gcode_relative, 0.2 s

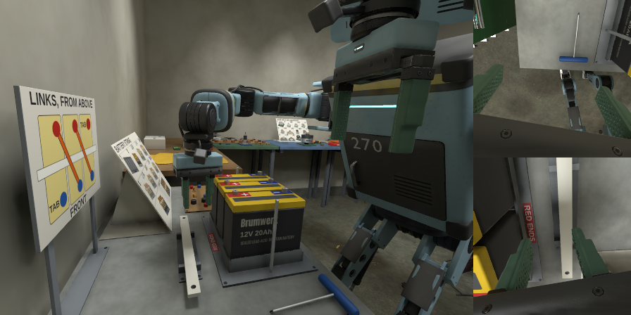R 598 -145 135, -1 0 -100, 100 -1 -1, 46. L 470 176 334, -1 0 -100, -34 -94 0, 110. Base. Camera 751 364 352, -44 -88 -19, -90 44 5

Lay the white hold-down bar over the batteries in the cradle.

T1 G91 G1 X6.5 Y-0.3 Z-23.7 A0.1 B0.0 C-2.3 S46.4
